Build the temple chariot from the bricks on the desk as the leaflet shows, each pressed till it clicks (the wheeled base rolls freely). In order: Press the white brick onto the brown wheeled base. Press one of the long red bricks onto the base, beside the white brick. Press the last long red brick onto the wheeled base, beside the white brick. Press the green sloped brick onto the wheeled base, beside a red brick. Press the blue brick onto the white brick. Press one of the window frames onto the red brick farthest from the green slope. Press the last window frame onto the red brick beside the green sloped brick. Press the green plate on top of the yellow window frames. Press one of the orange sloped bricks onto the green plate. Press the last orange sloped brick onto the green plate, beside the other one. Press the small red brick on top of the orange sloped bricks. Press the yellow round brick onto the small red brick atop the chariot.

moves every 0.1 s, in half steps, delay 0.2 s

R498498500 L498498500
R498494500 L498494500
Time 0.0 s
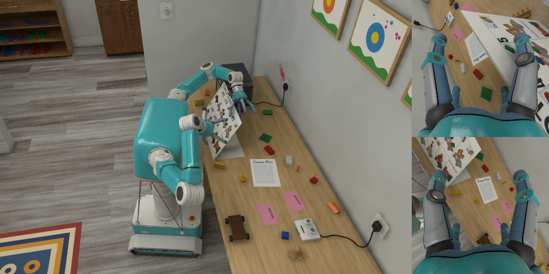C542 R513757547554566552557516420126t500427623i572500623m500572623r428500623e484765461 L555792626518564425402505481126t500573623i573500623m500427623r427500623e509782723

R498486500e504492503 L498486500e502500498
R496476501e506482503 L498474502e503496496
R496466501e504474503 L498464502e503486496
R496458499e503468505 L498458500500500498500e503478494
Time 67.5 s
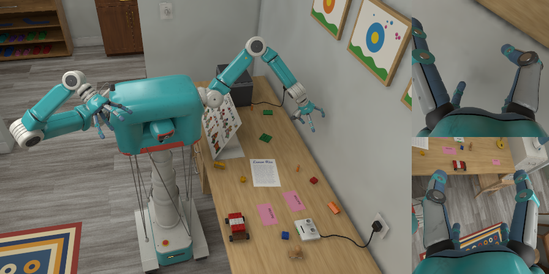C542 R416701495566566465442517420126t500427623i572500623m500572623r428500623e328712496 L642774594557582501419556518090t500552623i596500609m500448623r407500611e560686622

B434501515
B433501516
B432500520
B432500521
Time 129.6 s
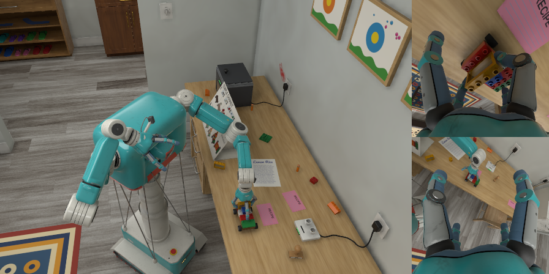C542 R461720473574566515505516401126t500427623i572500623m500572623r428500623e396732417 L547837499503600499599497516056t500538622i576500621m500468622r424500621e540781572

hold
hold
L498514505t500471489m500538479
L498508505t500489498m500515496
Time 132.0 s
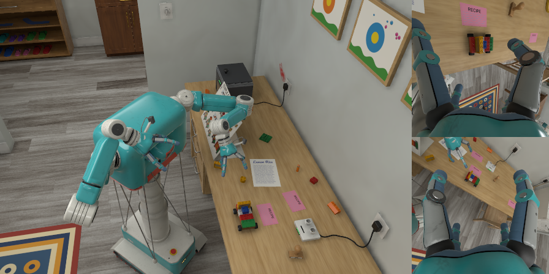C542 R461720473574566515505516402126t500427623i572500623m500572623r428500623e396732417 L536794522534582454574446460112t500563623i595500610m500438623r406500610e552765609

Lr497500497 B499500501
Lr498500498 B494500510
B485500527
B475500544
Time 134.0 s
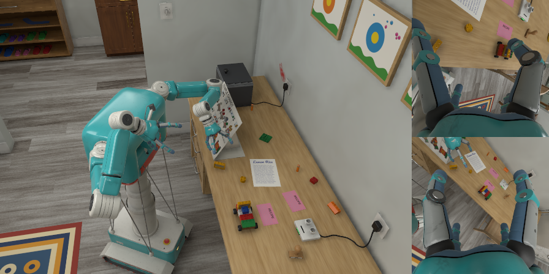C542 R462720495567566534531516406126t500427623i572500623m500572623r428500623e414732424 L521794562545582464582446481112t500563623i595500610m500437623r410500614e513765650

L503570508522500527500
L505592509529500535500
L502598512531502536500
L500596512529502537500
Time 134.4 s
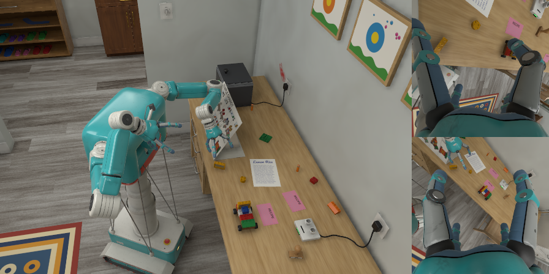C542 R463720495567566534531516406126t500427623i572500623m500572623r428500623e414732424 L522802563537589471587457477112t500563623i595500610m500437623r410500614e514768648

L503588510527500535500
L503574508522500529500
L501552506517502520500
L499526504509500509500
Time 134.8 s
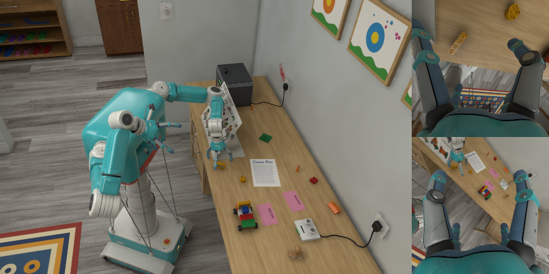C542 R462720495567566534531516406126t500427623i572500623m500572623r428500623e414732424 L521824566510599492595488470112t500563623i595500610m500437623r410500614e513776642

L500506502502500502500
L500496502500500500500
hold
L498496500t500492500i499500501m500510500r492500493
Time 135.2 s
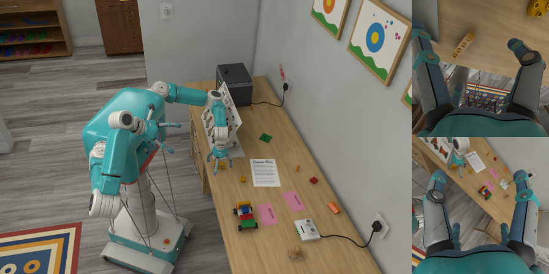C542 R462720495567566534531516406126t500427623i572500623m500572623r428500623e414732424 L521832567500600500595500469112t500563623i595500610m500437623r410500614e513779639

Lt500488500i490500507m500511500
Li490500508
Li481500512
Li480500511r498500498
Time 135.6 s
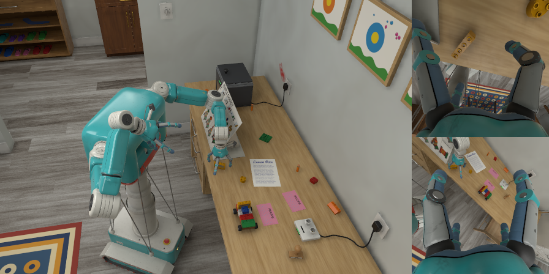C542 R462720495567566534531516406126t500427623i572500623m500572623r428500623e414732424 L521832567500600500595500469098t500556623i592500612m500445623r406500610e513778639

Li479500510
Li478500507
Li478500506
Li478500504
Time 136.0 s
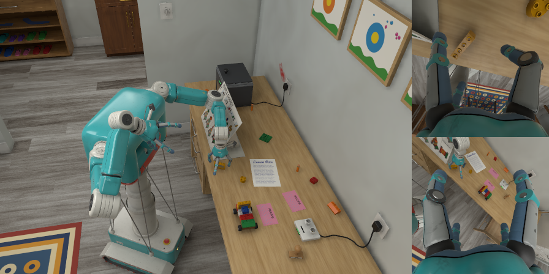C542 R462720495567566534531516406126t500427623i572500623m500572623r428500623e414732424 L521832567500600500595500469089t500551623i571500625m500448623r404500608e513778639

Li477500502
Li477500500
Li478500498
Li478500496
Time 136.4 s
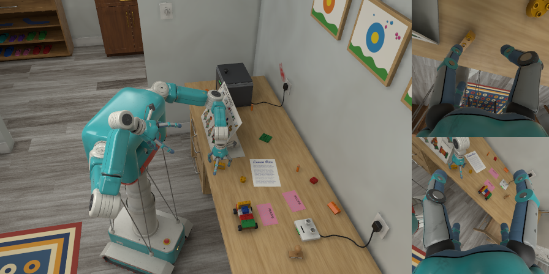C542 R462720495567566534531516406126t500427623i572500623m500572623r428500623e414732424 L521832567500600500595500469089t500551623i545500631m500448623r404500609e513778639

Li499500498
Li487500495
Li480500492
Li480500492
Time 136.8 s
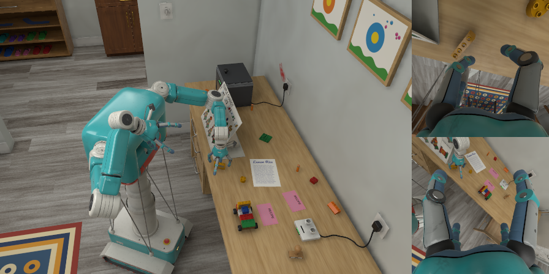C542 R462720495567566534531516406126t500427623i572500623m500572623r428500623e414732424 L521832567500600500595500469089t500551623i522500628m500448623r404500609e513778639

Li481500490
Li482500488
Li483500487
Li488500489
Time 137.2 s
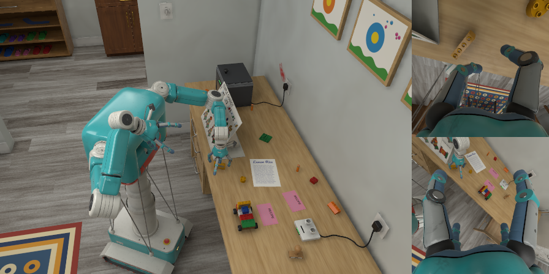C542 R462720495567566534531516406126t500427623i572500623m500572623r428500623e414732424 L521832567500600500595500469089t500551623i502500620m500448623r404500609e513778639

Li493500491
Li496500493
Li497500493
Li498500493
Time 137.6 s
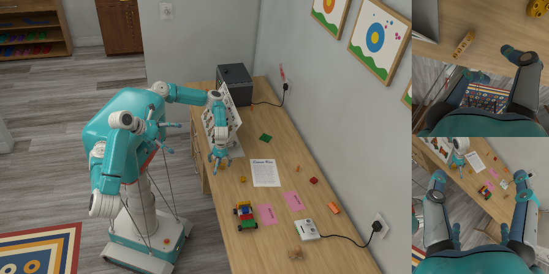C542 R462720495567566534531516406126t500427623i572500623m500572623r428500623e414732424 L521832567500600500595500469089t500551623i486500606m500448623r404500609e513778639

Li498500493
L500498502502500500500i499500493
L502502516510500497500i499500493
L502506532519500493500i499500493
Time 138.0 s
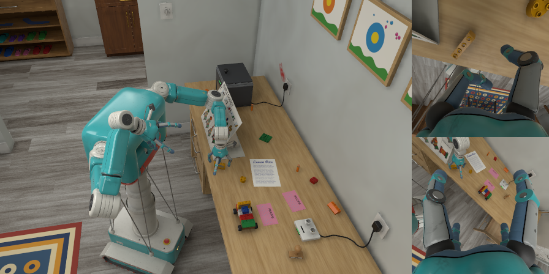C542 R462720495567566534531516406126t500427623i572500623m500572623r428500623e414732424 L521832567500600500595500469089t500551623i483500598m500448623r404500609e513778639

L501514540523498493500i500500493
L501526540521498493500i500500494
L502536530515498494500i501500494
L502538516508500497500i501500494
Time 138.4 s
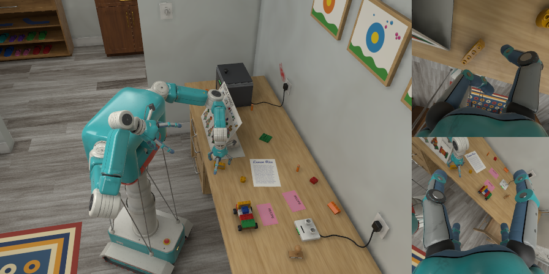C542 R462720495567566534531516406126t500427623i572500623m500572623r428500623e414732424 L522834573504599512595500470089t500551623i481500589m500448623r404500609e513778639

L501534506i501500494
L499526504
L499514504
hold
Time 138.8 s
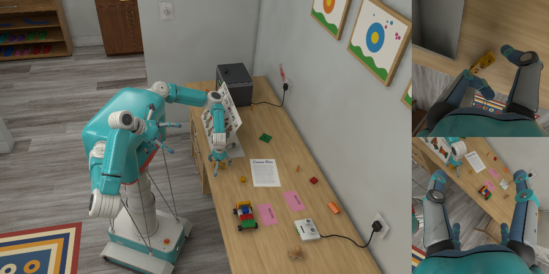C542 R462720495567566534531516406126t500427623i572500623m500572623r428500623e414732424 L522842577506598520595500470089t500551623i482500581m500448623r404500609e512781639

hold
hold
Lt500484500m500517500
hold
hold
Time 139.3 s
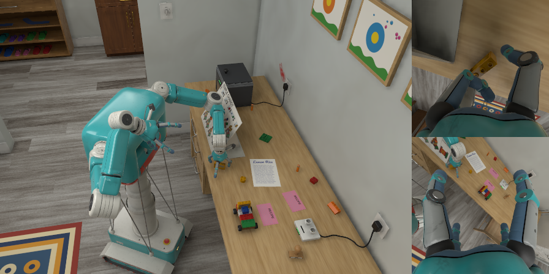C542 R462720495567566534531516406126t500427623i572500623m500572623r428500623e414732424 L522844578506598519595500470089t500551623i483500579m500448623r404500609e512782639

hold
Lt500496500m500505500
Lt500495500m500507500
Lt500493500m500510500
Lt500492499m500512498
Lt500491498m500514497
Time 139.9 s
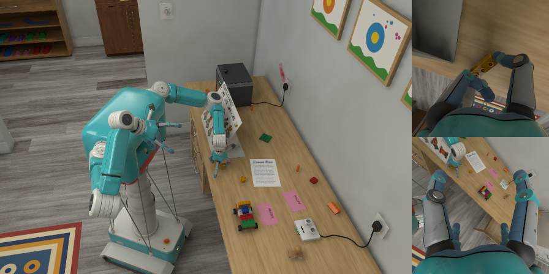C542 R462720495567566534531516406126t500427623i572500623m500572623r428500623e414732424 L522844578506598519595500470060t500536624i483500579m500463624r404500609e512782639

Lt500490497m500515496
L500498500
hold
L498494498
L496480486
L496470472
L494480456
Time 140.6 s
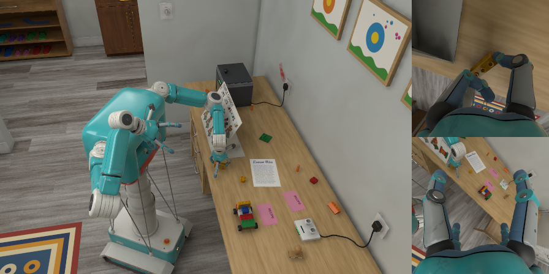C542 R462720495567566534531516406126t500427623i572500623m500572623r428500623e414732424 L522844577506598520595500470059t500536624i483500579m500464624r404500609e512781639

L492498451
L493514463
L497522480
L499514492
